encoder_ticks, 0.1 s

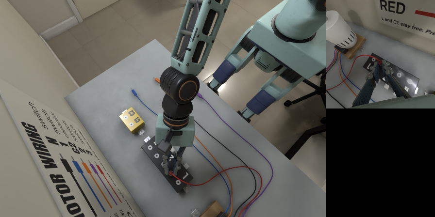R joints 31 51 37 97 1 17 -57, 661 72 77, 40 40 -82, 70 -71 0, 11. Torso joints 355. Camera 691 84 620, -24 -31 -92, -76 65 -2
2397,2630,2465,3156,2063,2237,1401,11,355

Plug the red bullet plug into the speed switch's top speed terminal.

2395,2639,2462,3153,2061,2233,1399,0,355
